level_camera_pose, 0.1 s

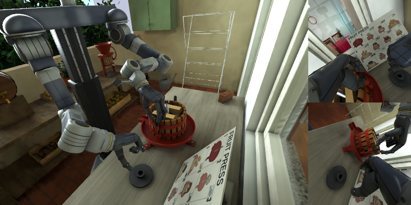R -103 447 344, 38 91 -18, 49 -4 87, 46, tips 15 5 124, 15 88 125, 6 43 74, -10 41 66, -21 39 60. L -26 368 470, 7 96 -29, -78 23 58, 28, tips 15 -25 124, 24 -68 125, 7 -69 125, -10 -42 60, -22 -40 55. Base. Camera 563, -4 53 85, 100 8 0
R474612336538591482549496587046t500500500i500500500m500500500r500500500l500500500 L493592368507596471422523558028t500500500i500500500m500500500r500500500l500500500 B500500500

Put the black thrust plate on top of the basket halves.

R474617336539591482549496587039t500505500i500495500l501500500 L493585367507596471422523558028r500502504l501501504
